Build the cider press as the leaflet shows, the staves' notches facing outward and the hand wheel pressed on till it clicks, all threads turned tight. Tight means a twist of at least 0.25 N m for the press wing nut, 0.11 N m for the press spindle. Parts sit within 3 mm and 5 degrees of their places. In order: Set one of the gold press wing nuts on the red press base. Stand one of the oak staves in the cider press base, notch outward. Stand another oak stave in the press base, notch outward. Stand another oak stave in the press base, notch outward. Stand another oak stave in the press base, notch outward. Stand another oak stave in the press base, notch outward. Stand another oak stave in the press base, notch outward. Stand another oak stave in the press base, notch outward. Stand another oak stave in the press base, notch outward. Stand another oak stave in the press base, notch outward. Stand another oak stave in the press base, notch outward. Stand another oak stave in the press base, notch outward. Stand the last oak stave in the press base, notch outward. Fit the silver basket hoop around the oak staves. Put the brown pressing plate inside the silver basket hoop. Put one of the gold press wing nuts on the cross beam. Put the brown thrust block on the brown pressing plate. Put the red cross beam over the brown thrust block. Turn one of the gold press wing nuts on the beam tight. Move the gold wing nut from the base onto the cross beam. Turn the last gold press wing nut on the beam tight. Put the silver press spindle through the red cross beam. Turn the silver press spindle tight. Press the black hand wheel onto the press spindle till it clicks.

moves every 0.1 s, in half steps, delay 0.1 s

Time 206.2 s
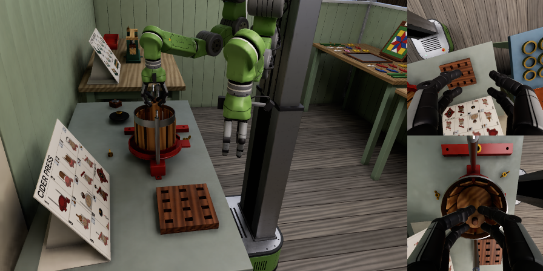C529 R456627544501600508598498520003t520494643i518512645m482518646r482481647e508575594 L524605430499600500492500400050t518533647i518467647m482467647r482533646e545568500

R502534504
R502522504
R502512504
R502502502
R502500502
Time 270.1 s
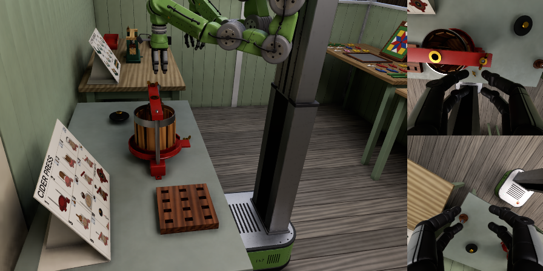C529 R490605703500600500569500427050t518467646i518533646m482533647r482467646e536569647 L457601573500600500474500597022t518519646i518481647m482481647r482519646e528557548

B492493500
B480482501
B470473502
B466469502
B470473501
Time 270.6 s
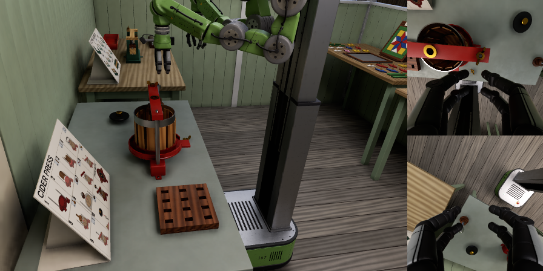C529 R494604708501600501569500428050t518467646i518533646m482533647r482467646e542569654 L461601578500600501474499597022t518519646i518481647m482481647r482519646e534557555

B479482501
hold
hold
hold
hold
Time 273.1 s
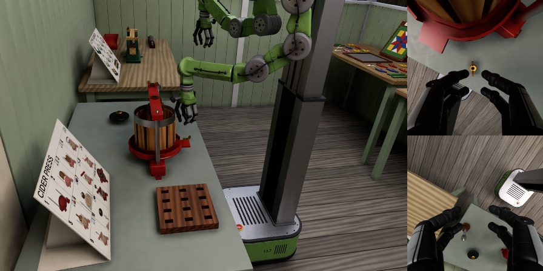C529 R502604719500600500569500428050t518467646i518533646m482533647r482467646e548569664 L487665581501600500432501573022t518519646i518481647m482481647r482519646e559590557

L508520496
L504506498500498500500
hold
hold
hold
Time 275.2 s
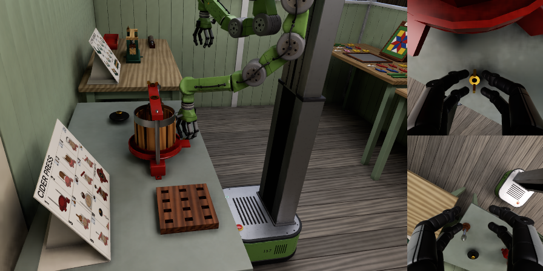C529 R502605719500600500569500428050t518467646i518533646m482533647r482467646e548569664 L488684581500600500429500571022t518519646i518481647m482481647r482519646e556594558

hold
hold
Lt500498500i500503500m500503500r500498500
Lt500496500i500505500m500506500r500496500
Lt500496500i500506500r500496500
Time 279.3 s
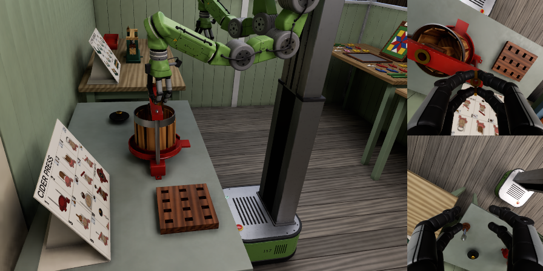C529 R502604719500600500569500428050t518467646i518533646m482533647r482467646e548569664 L464610512500600501560500420000t519508646i518493646m482494646r482509646e535571534

L496516492500492502500
L502514500
hold
hold
hold
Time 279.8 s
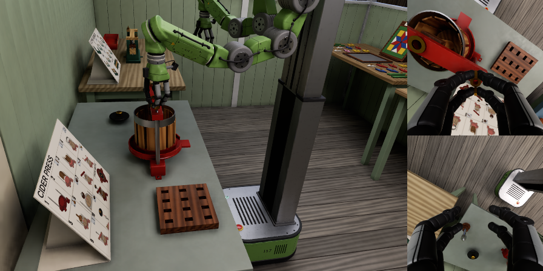C529 R502604719500600500569500428050t518467646i518533646m482533647r482467646e548569664 L462612510499600501565501424000t519508646i518493646m482494646r482509646e533572533

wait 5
L502500500500500498500
L502502504500500494500
L502502504500500494500
L502504502
L502504500
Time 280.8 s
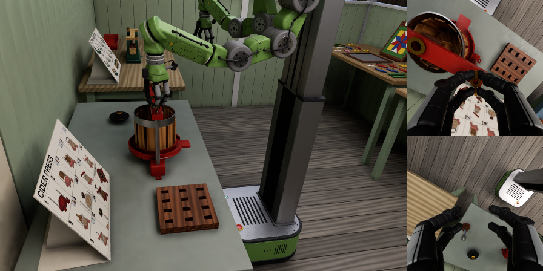C529 R502604719500600500569500428050t518467646i518533646m482533647r482467646e548569664 L463613511502600501565499424000t519508646i518493646m482494646r482509646e532572533

L502504500
L504502500
L504502500
L502504500
L502504500
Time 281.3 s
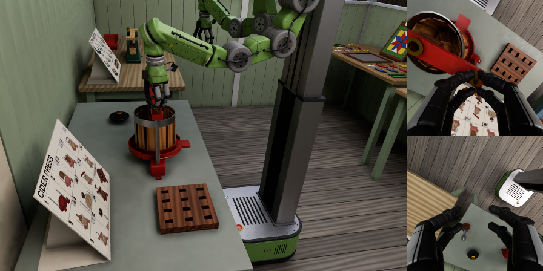C529 R502604719500600500569500428050t518467646i518533646m482533647r482467646e548569664 L463614511503600500565499424000t519508646i518493646m482494646r482509646e532572533

hold
hold
hold
L502502498500524498500
L504502498500552498500
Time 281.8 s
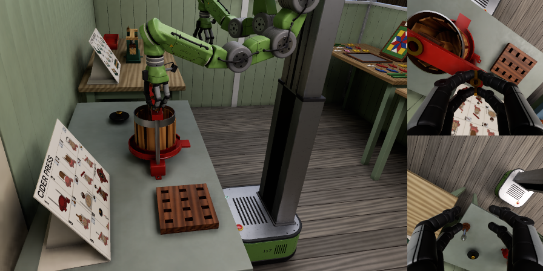C529 R502604719500600500569500428050t518467646i518533646m482533647r482467646e548569664 L462615511502600500564499423000t519508646i518493646m482494646r482509646e532573533

L504502500500582500500
L506500502502606500500
L506498502500620500500
L506498500500620500500
L506498500500620500500
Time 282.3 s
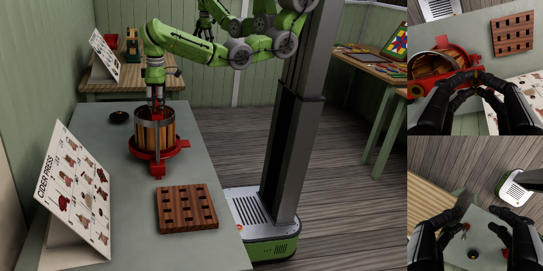C529 R502604719500600500569500428050t518467646i518533646m482533647r482467646e548569664 L462615511502600498486498401000t518508646i518493646m482494646r482509646e533570534

L506498500500620498500
L504498500500620498500
L504498498500620500500
L504498498500620500500
L504498498500620500500
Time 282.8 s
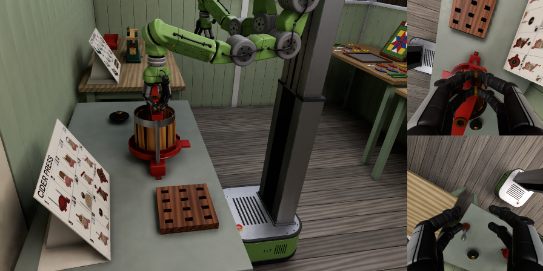C529 R502604719500600500569500428050t518467646i518533646m482533647r482467646e548569664 L463615511500600497407499463000t519508646i518493646m482494646r482509646e535567535

L504498498500620500500
L502498498500620500500
L502498500500612500500
L502498500500600500500
L502498500500584500500
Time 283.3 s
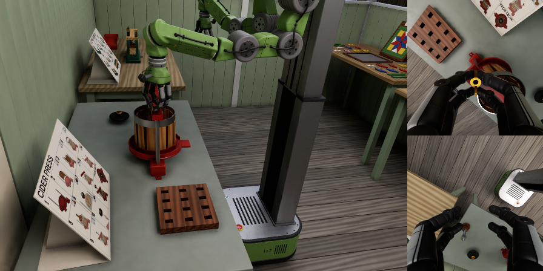C529 R502604719500600500569500428050t518467646i518533646m482533647r482467646e548569664 L463615510498600499420499560000t519508646i518493646m482494646r482509646e537563535

L502498500500564500500
L502494500500538500500
L502490500
L502488500
L502488500500500502500
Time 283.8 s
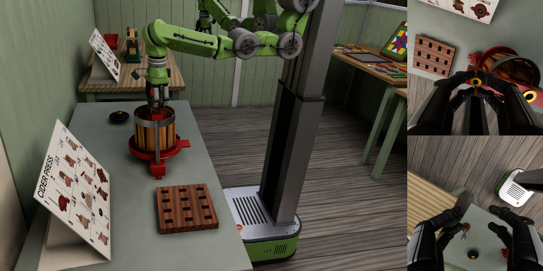C529 R502604719500600500569500428050t518467646i518533646m482533647r482467646e548569664 L463615510499600500449499586000t519508646i518493646m482494646r482509646e537561534

hold
hold
Lt500492497i500512495m500511495r500488495
L502488502t500499500i500501500m500501500r500499500
L502486502t500501500i500499500m500499500r500501500
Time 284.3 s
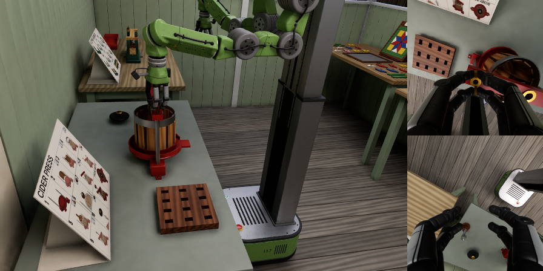C529 R502604719500600500569500428050t518467646i518533646m482533647r482467646e548569664 L463615510498600500449499586000t519509646i518493647m482493646r482510647e537561534

L502486500500500500500t500501499i500499499m500499499r500501499
L504482500500496496500t500502499i500499499m500499499r500502499
L504478500502488492500t500503500i500498499m500498499r500503500
L502480498504468492500t500503500i500496500m500496500
L502492492506444492500i500496500m500495500
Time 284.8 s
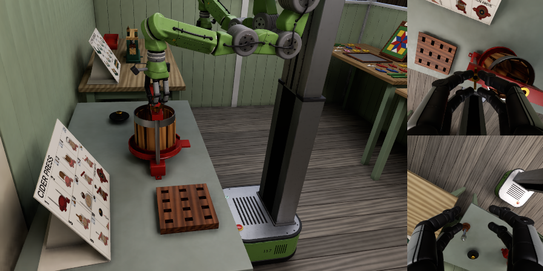C529 R502604719500600500569500428050t518467646i518533646m482533647r482467646e548569664 L463610510501600501441500580008t519512646i518489646m482490646r482513646e535557534

L502496490510420492500t500502500
L502496488512406492500r500501500
L504494488514398494500
L506496488514398496500
L506496488514398500500
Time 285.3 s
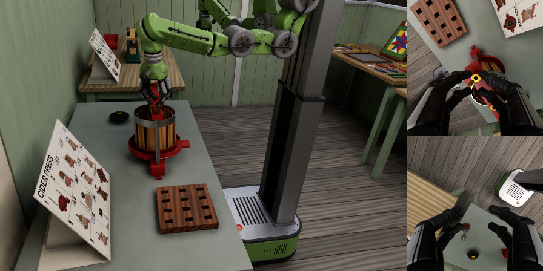C529 R502604719500600500569500428050t518467646i518533646m482533647r482467646e548569664 L462609508503599512402500521012t519514646i518486646m482486646r482514646e532558530

L506496488516398502500
L506496490516398506500
L506494490514396508500
L506496490512396510500
L504496492510398512500
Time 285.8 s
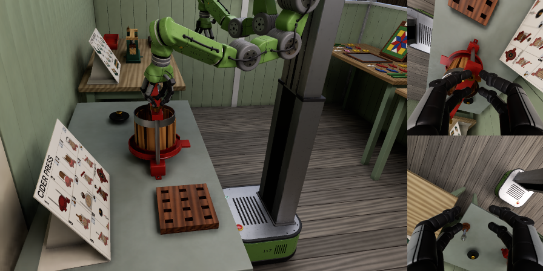C529 R502604719500600500569500428050t518467646i518533646m482533647r482467646e548569664 L463608506483597519423499436012t519514646i518486646m482486646r482514646e538569527

L506496494508398512500
L504496494506398514500
L504496494502402514500
L504496494500412514500
L502496496500430512500
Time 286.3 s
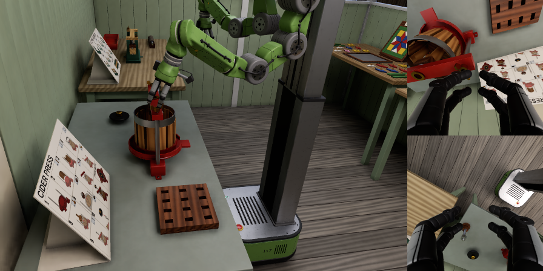C529 R502604719500600500569500428050t518467646i518533646m482533647r482467646e548569664 L463607503462593499501499400012t519514646i518486646m482486646r482514646e548583533

L502496498500452508500
L502498498500474504500
hold
hold
hold
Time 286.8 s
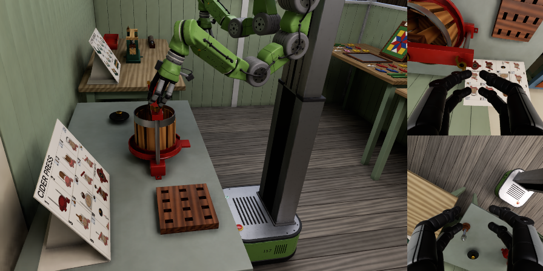C529 R502604719500600500569500428050t518467646i518533646m482533647r482467646e548569664 L462607503460591487530500405012t519514646i518486646m482486646r482514646e551586536

L502506500t500496500i500504500m500503500r500495500
L502514500
L502522500i500504500m500503500
L502524498t500496500i500504500m500504500r500495500
L490520496i500504500r500495500
L476510497t500496500i500504500m500504500r500495500
